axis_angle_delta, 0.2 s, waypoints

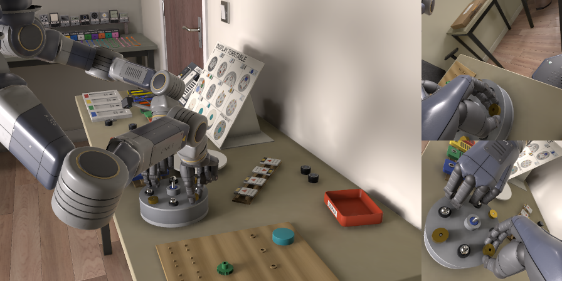R 464 -46 64, -1 -2 -100, 34 94 -2, 16, tips 15 32 123, 24 63 125, 6 62 124, -9 40 63, -21 39 56. L 382 58 64, 0 0 -100, 33 94 0, 15, tips 14 -32 124, 24 -63 125, 6 -60 125, -9 -40 61, -21 -39 55. Base. Camera 344 -1062 596, 15 92 -36, 99 -17 -2

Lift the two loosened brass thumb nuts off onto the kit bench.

right position: 0.1 0.1 0.0; rotation: 0.03 0.00 1.00 22.1; gripper: 0.1; thumb: 0.1 1.6 -0.5; index: -0.1 -0.8 -0.3; middle: 0.0 -0.7 -0.3; ring: -0.1 0.0 -0.2; little: 0.0 0.0 -0.2
left position: -0.1 0.0 0.1; rotation: 0.00 0.00 1.00 21.4; gripper: 0.0; thumb: 0.3 -1.9 -0.6; index: -0.1 0.9 -0.3; middle: 0.0 0.7 -0.3; ring: 0.0 0.0 -0.2; little: 0.0 0.0 -0.2
base: 0.0 0.0 0.0
